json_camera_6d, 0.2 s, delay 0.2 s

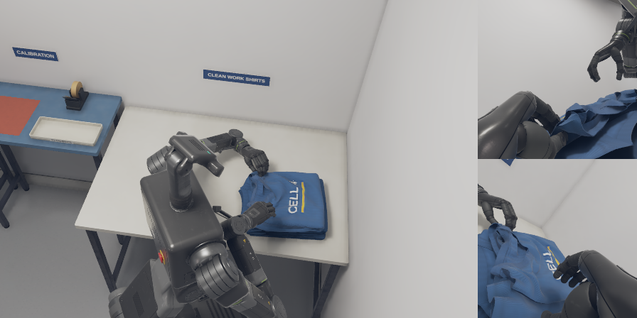R 81 220 1785, 25 37 89, 64 -76 13, 52, tips 15 15 124, 21 81 125, 4 83 125, -13 82 122, -28 83 109. L 86 66 2004, 38 92 -8, -43 25 87, 1, tips 19 -43 122, 19 -60 125, 4 -57 125, -12 -53 122, -27 -54 109. Base. Camera 2444, 4 -65 -76
{"right": {"position": [0.081, 0.220, 1.785], "rotation": [-0.724, -0.540, 0.430, 0.641, -0.756, 0.130], "gripper": 0.052, "thumb": [0.015, 0.015, 0.124], "index": [0.021, 0.081, 0.125], "middle": [0.004, 0.083, 0.125], "ring": [-0.013, 0.082, 0.122], "little": [-0.028, 0.083, 0.109]}, "left": {"position": [0.086, 0.066, 2.004], "rotation": [-0.818, 0.297, -0.493, -0.429, 0.255, 0.867], "gripper": 0.001, "thumb": [0.019, -0.043, 0.122], "index": [0.019, -0.060, 0.125], "middle": [0.004, -0.057, 0.125], "ring": [-0.012, -0.053, 0.122], "little": [-0.027, -0.054, 0.109]}, "base": [0.000, 0.000, 0.000]}

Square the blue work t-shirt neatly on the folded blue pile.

{"right": {"position": [0.075, 0.208, 1.811], "rotation": [-0.792, -0.481, 0.376, 0.568, -0.806, 0.166], "gripper": 0.042, "thumb": [0.015, 0.019, 0.124], "index": [0.021, 0.075, 0.125], "middle": [0.004, 0.076, 0.125], "ring": [-0.013, 0.075, 0.122], "little": [-0.028, 0.077, 0.109]}, "left": {"position": [0.087, 0.067, 2.004], "rotation": [-0.819, 0.297, -0.492, -0.429, 0.254, 0.867], "gripper": 0.000, "thumb": [0.018, -0.066, 0.111], "index": [0.020, -0.042, 0.119], "middle": [0.004, -0.051, 0.122], "ring": [-0.012, -0.053, 0.122], "little": [-0.027, -0.055, 0.109]}, "base": [0.000, 0.000, 0.000]}
